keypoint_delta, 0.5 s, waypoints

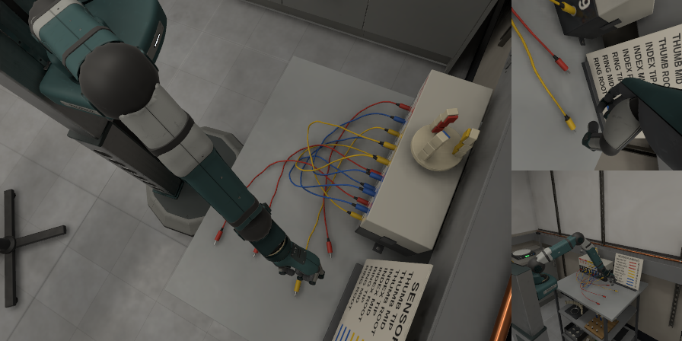R -15 870 13, -15 89 -43, 97 5 -23, 10, tips 17 29 106, 18 64 107, 6 44 74. Base. Camera 945, -13 94 31, 99 13 0

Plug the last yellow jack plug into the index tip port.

R494543475505502502504499498t500500500i500499500m500500500 B500500500
